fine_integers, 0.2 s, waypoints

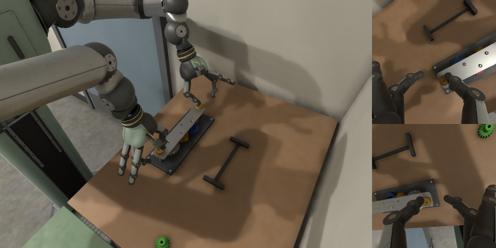R 471 125 966, 17 12 -98, -16 -98 -15, 40, tips 0 -29 145, 23 101 131, 0 28 147, -23 103 129. L 475 403 962, 48 -7 -88, -53 -82 -22, 41, tips 0 30 145, 23 -102 129, 0 -28 146, -23 -102 129. Base. Camera 783 -139 1527, -39 53 -75, 83 55 -5
47074,12532,96606,-29842,2652,-2383,3956,0,-2942,14475,2303,10119,13052,0,2784,14672,-2303,10283,12875,47450,40274,96189,-28235,9073,-7515,4064,0,3005,14464,2303,-10225,12941,0,-2828,14650,-2303,-10225,12920,0,0,0

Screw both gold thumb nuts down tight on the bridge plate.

46802,13100,96434,-30414,-1161,-2124,3991,0,-2974,14482,2303,10269,12975,0,2739,14668,-2303,10260,12854,47206,40094,96110,-27954,10641,-6291,4076,0,3080,14454,2303,-10221,12946,0,-2870,14642,-2303,-10168,12992,2,6,1
